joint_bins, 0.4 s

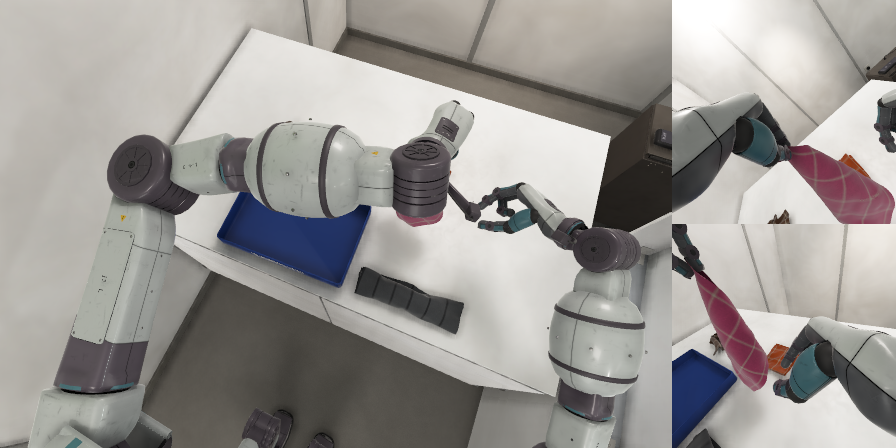R joints 83 42 -33 82 92 -72 15, 847 -215 1018, -22 63 -74, 94 34 1, 13, tips 22 34 154, 23 81 155, 9 54 93. L joints 129 21 -81 96 42 -90 63, 852 -50 1205, 35 18 -92, -94 8 -34, 0, tips 21 -50 154, 26 -68 156, 9 -56 78. Torso joints 405. Base. Camera 404 -83 1847, 30 20 -93, 45 -89 -4

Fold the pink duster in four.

128 128 128 128 128 128 128 28 128 128 128 128 128 128 128 128 128 128 128 128 128 128 128 128 0 128 128 128 128 128 128 128 128 128 128 128 128 128
